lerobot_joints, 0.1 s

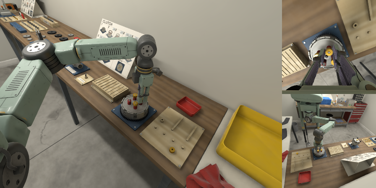R joints -63 98 80 101 80 98 -22, 715 97 104, 0 0 -100, -31 -95 0, 23. Torso joints 618. Base. Camera 378 -246 547, 52 54 -66, 76 -64 8
{"j1.pos": -62.6, "j2.pos": 98.4, "j3.pos": 80.3, "j4.pos": 101.2, "j5.pos": 79.7, "j6.pos": 97.7, "j7.pos": -22.1, "grip.pos": 19, "t1.pos": 618.3, "forward.pos": 0.0, "left.pos": 0.0, "turn_left.pos": 0.0}

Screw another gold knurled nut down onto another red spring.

{"j1.pos": -62.8, "j2.pos": 100.1, "j3.pos": 81.6, "j4.pos": 101.1, "j5.pos": 78.4, "j6.pos": 96.1, "j7.pos": -46.8, "grip.pos": 29, "t1.pos": 618.3, "forward.pos": 0.0, "left.pos": 0.0, "turn_left.pos": 0.0}
